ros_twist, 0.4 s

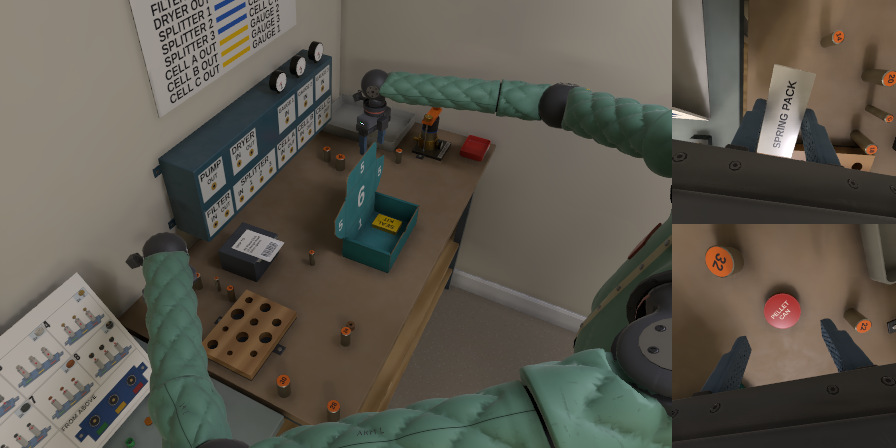R 909 -488 104, 0 0 -100, -11 -99 0, 77. L 936 301 85, 18 0 -98, 1 -100 0, 39. Camera 232 676 1034, 41 -60 -69, -81 -58 1

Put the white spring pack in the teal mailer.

right_twist: {linear: {x: -0.002, y: 0.000, z: 0.002}, angular: {x: 0.00, y: 0.00, z: 0.00}}
right_gripper: {position: 0.077}
left_twist: {linear: {x: -0.224, y: -0.112, z: 0.066}, angular: {x: 0.00, y: -0.01, z: 0.05}}
left_gripper: {position: 0.036}
